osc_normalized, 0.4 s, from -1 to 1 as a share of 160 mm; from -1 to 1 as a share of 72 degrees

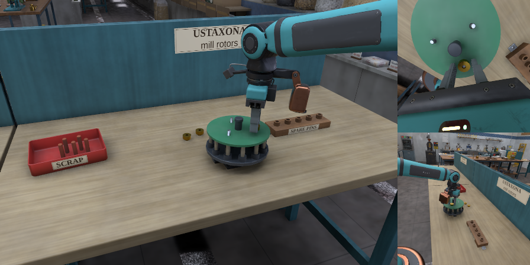R 557 -139 913, 0 0 -100, 36 -93 0, 37. Base. Camera 225 545 1294, 53 -70 -48, -79 -61 0

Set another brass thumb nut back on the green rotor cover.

[0.317, 0.037, 0.204, 0.001, 0.000, 0.477, 0.34, 0.000, 0.000, 0.000]
